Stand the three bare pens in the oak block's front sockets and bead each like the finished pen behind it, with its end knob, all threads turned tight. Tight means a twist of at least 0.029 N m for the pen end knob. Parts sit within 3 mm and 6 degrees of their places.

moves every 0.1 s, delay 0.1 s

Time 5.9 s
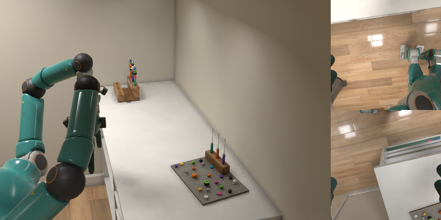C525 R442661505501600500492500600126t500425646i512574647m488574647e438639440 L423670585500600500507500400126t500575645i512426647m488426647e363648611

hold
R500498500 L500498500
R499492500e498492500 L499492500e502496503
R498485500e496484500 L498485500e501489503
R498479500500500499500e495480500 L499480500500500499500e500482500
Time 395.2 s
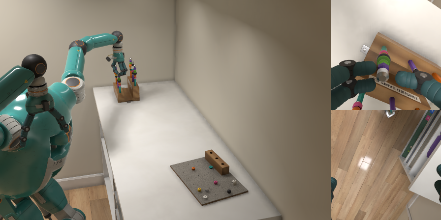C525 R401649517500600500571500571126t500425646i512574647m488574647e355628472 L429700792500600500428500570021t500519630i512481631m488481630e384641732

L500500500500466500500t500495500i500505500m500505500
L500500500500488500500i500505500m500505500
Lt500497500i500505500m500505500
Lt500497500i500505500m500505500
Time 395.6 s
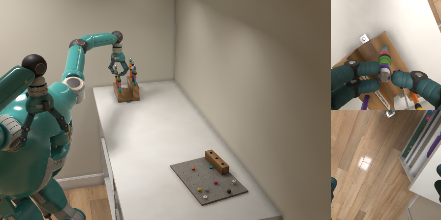C525 R401649517500600500571500571126t500425646i512574647m488574647e355628472 L428700792500600500406500534011t500514630i512486631m488486630e385639731

Lt500497500i500505500m500505500
Lt500501499i500501499m500505500
Li500500499m500505500
Lm500505500
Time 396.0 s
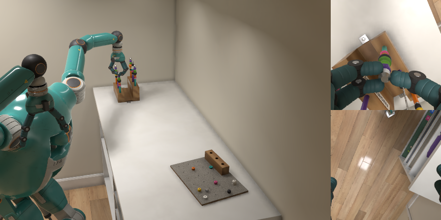C525 R401649517500600500571500571126t500425646i512574647m488574647e355628472 L428700792500600500406500535006t500514630i512489631m488492631e385639731

Lt500497499i500503499m500500499
Lt500495498i500505498m500500498
Lt500496499i500504499m500499499
L500499500500504500500
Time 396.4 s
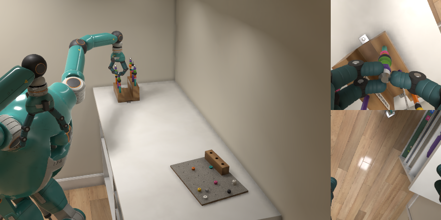C525 R401649517500600500571500571126t500425646i512574647m488574647e355628472 L428700792500600500406500535004t500513629i512490630m488494629e385639731

L500499500500524500500e497505502
L501500501500546500500
L501501502501556500500
L501501501501558500500i500504498m500501500e499507502
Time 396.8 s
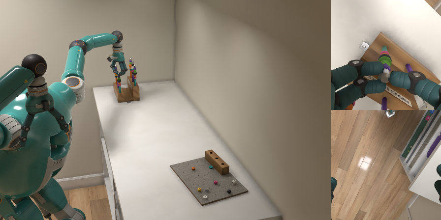C525 R401649517500600500571500571126t500425646i512574647m488574647e355628472 L429700792500600500432500573004t500512629i512489631m488493630e384641732

L502500500500558500500t500497499
L502500501500559500500t500497498i500505497
L502500500500558500500t500496498m500502499e500506502
L501500499500558500500i500506497
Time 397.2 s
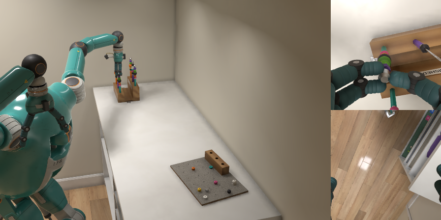C525 R401649517500600500571500571126t500425646i512574647m488574647e355628472 L429700792500600500513500599003t500512629i512490631m488494630e384643732

L501500499500559499500
L501500499500558500500t500495497m500502499e499506501
L501500499500558500500
L501500498500558500500
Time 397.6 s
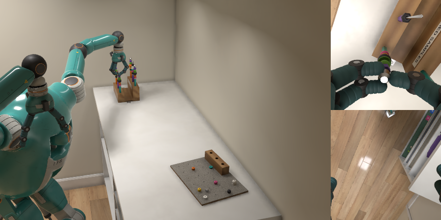C525 R401649517500600500571500571126t500425646i512574647m488574647e355628472 L430700792500600500585500553002t500511629i512490631m488495629e384645733

L500500498500559499500
L500500498500559499500e496505501
L500500498500558500500
L499500498500558500500
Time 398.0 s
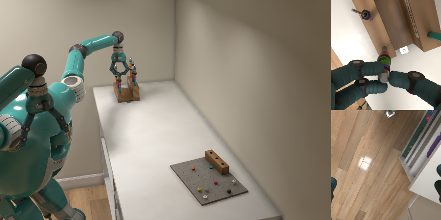C525 R401649517500600500571500571126t500425646i512574647m488574647e355628472 L430700791500600500595500469002t500511629i512490631m488495629e383647733

L499500498500559500500e496505500
L498500499500559499500
L498500500500558499500
L498500499500558500500e497504500
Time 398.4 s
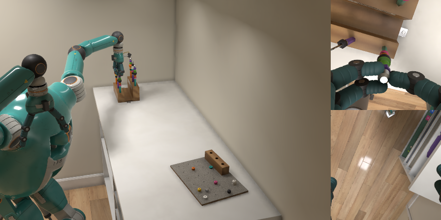C525 R401649517500600500571500571126t500425646i512574647m488574647e355628472 L430700790500600500536500407002t500511629i512490631m488495629e382649734

L498500499500558500500
L498500500500554499500
L499500501500534500500
L500500500500512500500
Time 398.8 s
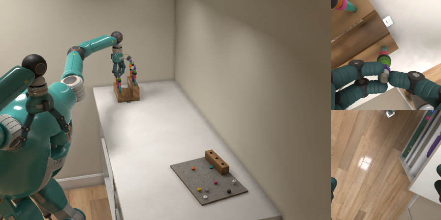C525 R401649517500600500571500571126t500425646i512574647m488574647e355628472 L429700790500600500458500409002t500511629i512490631m488495629e380650734

Lt500497498m500500501
L500500500t500497499m500499501
Lt500498499i500504498
Lt500499500i500501500m500500499
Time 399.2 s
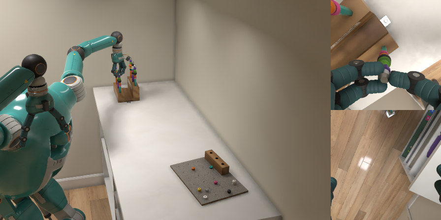C525 R401649517500600500571500571126t500425646i512574647m488574647e355628472 L429700790500600500454500411002t500512629i512490631m488495630e380650734

Lt500501500i500499500
Lt500502500i500498500m500498500
Lt500503500i500497500m500496500
Lt500504500i500496500m500495500
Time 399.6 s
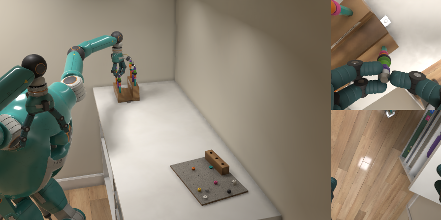C525 R401649517500600500571500571126t500425646i512574647m488574647e355628472 L429700790500600500454500411005t500513629i512488631m488494629e380650734

Li500496500m500491501
Li500498500m500493501
hold
hold
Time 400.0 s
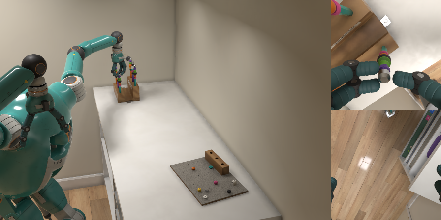C525 R401649517500600500571500571126t500425646i512574647m488574647e355628472 L429700790500600500454500411014t500517629i512484631m488486630e380650734

L500500500500497500500t500503500i500497499m500496500
L501500500500477500500e500502500
L501500500500456500500t500503500i500497500
L502500500500447501500
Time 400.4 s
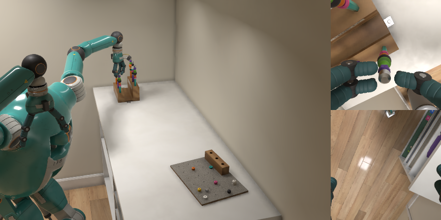C525 R401649517500600500571500571126t500425646i512574647m488574647e355628472 L429700790500600500476500403020t500519629i512482630m488482630e381650734

L502500500500445501500e503498500
L502500500500445500500
L501500501500444500500
L501500502500445501500e503497499
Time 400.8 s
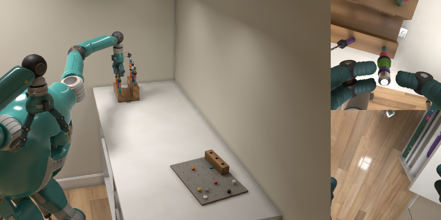C525 R401649517500600500571500571126t500425646i512574647m488574647e355628472 L430700790500600500555500416022t500520629i512481631m488481630e381649734

L502500502500445500500
L501500502500445500500
L500500502500445500500e502497500
L500500501500445500500
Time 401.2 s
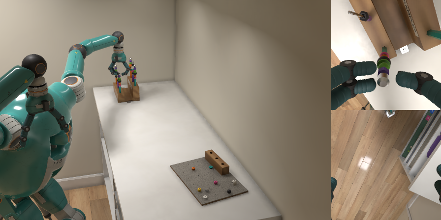C525 R401649517500600500571500571126t500425646i512574647m488574647e355628472 L430700791500600500599500484022t500520629i512481631m488481630e383647733

L500500501500444500500
L500500502500445501500e503498499
L499499502499445500500
L499500501500445500500
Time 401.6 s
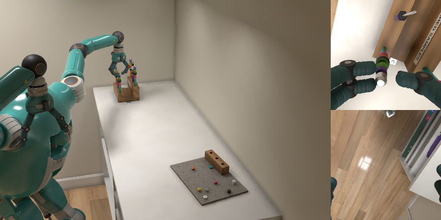C525 R401649517500600500571500571126t500425646i512574647m488574647e355628472 L430700792500600500578500563022t500520629i512481631m488481630e384646733

L498500501500445500500
L498500500500445500500e501496500
L498499501500445500500
L498499500500445500500e500497500
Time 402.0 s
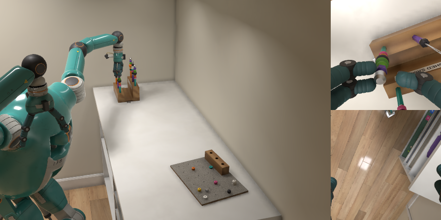C525 R401649517500600500571500571126t500425646i512574647m488574647e355628472 L429700792500600500506500600022t500520629i512481631m488481630e384643733

L498500499499445500500t500498500
L499500499499445500500i500501500m500501500
L499500500500449500500t500495500i500504500m500504500
L499500499500467500500i500505500m500505500e499498500
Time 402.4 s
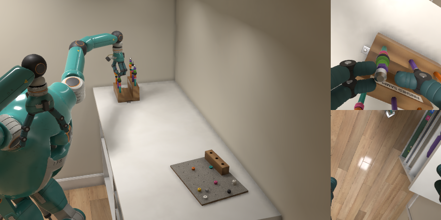C525 R401649517500600500571500571126t500425646i512574647m488574647e355628472 L429700792500600500431500572020t500518629i512482631m488482630e384641732

Lt500496500i500505500m500505500
Li500505500m500505500
Lt500497500i500505500m500505500
Lt500497500i500505500m500505500
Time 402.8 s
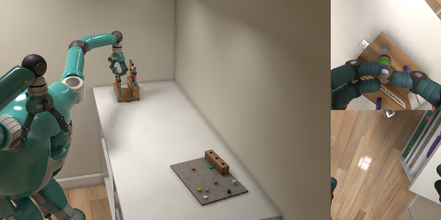C525 R401649517500600500571500571126t500425646i512574647m488574647e355628472 L428700792500600500418500558009t500514629i512488631m488488630e384641732

Lt500497500i500505500m500505500
Lt500502500i500500499m500505500
Lt500500499i500501499m500500499
Lt500498498i500502498m500500499
